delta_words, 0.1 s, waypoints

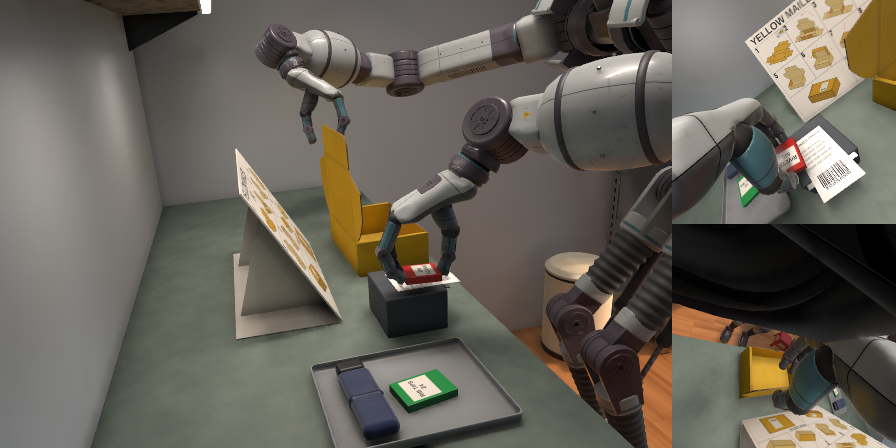R -48 224 1331, -7 98 -21, 95 0 -32, 39, tips 21 28 153, 30 88 155, 6 88 154. L 112 367 820, -2 100 0, 100 2 8, 54, tips 21 -19 153, 29 -93 154, 6 -93 155. Base. Camera 489, -2 32 95, 100 8 0

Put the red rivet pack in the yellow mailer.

R away 1 tipaway 0 close 1t500500500i500499500m500500500 L right 26 up 11 away 78 tipnear 1 cw 2 tipleft 1 close 14t502470494i500519496m501511497 B500500500
